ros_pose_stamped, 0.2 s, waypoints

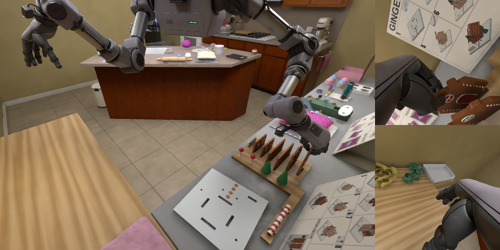R 550 -274 458, 9 2 -100, 23 -97 0, 96, tips 15 -12 123, 26 105 124, 5 106 125, -16 106 122, -40 102 103. L 171 626 145, -46 16 -87, -33 -94 0, 2, tips 15 -38 124, 21 -55 125, 5 -54 125, -11 -40 61, -27 -37 56. Base. Camera 855 456 630, -71 -40 -57, -48 88 -1
right_pose: {position: {x: 0.5499, y: -0.2740, z: 0.4584}, orientation: {x: -0.992, y: -0.118, z: -0.044, w: 0.005}}
right_gripper: {position: 0.0960}
right_thumb: {thumb_x: 0.0150, thumb_y: -0.0120, thumb_z: 0.1231}
right_index: {index_x: 0.0259, index_y: 0.1054, index_z: 0.1244}
right_middle: {middle_x: 0.0050, middle_y: 0.1062, middle_z: 0.1253}
right_ring: {ring_x: -0.0161, ring_y: 0.1062, ring_z: 0.1217}
right_little: {little_x: -0.0397, little_y: 0.1020, little_z: 0.1032}
left_pose: {position: {x: 0.1715, y: 0.6259, z: 0.1451}, orientation: {x: -0.954, y: 0.162, z: 0.249, w: 0.043}}
left_gripper: {position: 0.0017}
left_thumb: {thumb_x: 0.0149, thumb_y: -0.0379, thumb_z: 0.1236}
left_index: {index_x: 0.0211, index_y: -0.0550, index_z: 0.1252}
left_middle: {middle_x: 0.0050, middle_y: -0.0544, middle_z: 0.1248}
left_ring: {ring_x: -0.0114, ring_y: -0.0401, ring_z: 0.0612}
left_little: {little_x: -0.0270, little_y: -0.0373, little_z: 0.0556}
base: {forward: 0.0000, left: 0.0000, turn_left: 0.000}

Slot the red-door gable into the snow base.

right_pose: {position: {x: 0.5499, y: -0.2738, z: 0.4584}, orientation: {x: -0.992, y: -0.118, z: -0.044, w: 0.005}}
left_pose: {position: {x: 0.1735, y: 0.6256, z: 0.1467}, orientation: {x: -0.953, y: 0.167, z: 0.248, w: 0.047}}
left_gripper: {position: 0.0000}
left_thumb: {thumb_x: 0.0191, thumb_y: -0.0695, thumb_z: 0.1078}
left_index: {index_x: 0.0201, index_y: -0.0383, index_z: 0.1176}
left_middle: {middle_x: 0.0050, middle_y: -0.0388, middle_z: 0.1162}
left_ring: {ring_x: -0.0114, ring_y: -0.0401, ring_z: 0.0601}
left_little: {little_x: -0.0270, little_y: -0.0373, little_z: 0.0543}
base: {forward: 0.0001, left: 0.0000, turn_left: 0.000}
